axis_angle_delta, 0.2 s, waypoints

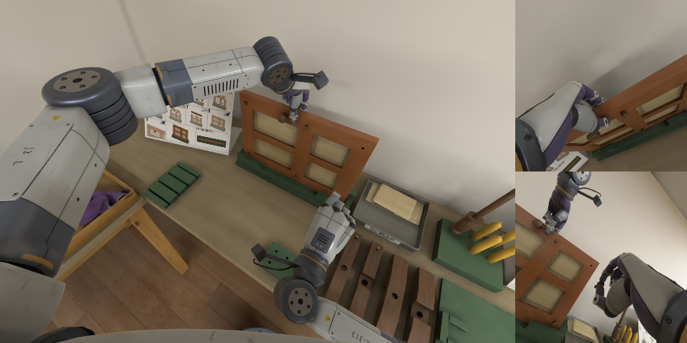R 411 -153 246, 78 -45 -43, 38 -21 90, 2, tips 18 34 106, 18 57 108, 7 45 63, -10 43 56, -22 42 51. L 667 -71 311, 1 -10 -100, -88 48 -6, 19, tips 15 -31 126, 22 -65 128, 4 -65 129, -10 -40 66, -22 -39 59. Base. Head 4 50. Camera 126 5 697, 64 5 -77, 7 -100 0

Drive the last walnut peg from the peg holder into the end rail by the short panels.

right position: 2.0 -1.4 2.4; rotation: -0.48 -0.88 0.00 10.1; gripper: 0.0; thumb: 0.2 1.9 -1.2; index: 0.4 -1.8 -1.3; middle: 0.0 0.0 0.0; ring: 0.0 0.0 0.0; little: 0.1 0.0 0.1
left position: 0.0 0.0 -0.1; rotation: 0.05 0.79 0.61 0.1; gripper: 0.4; thumb: 0.2 -2.1 -0.7; index: -0.1 0.9 -0.2; middle: 0.1 1.0 -0.4; ring: 0.0 0.0 -0.1; little: 0.0 0.0 0.0
base: 0.0 0.0 0.0
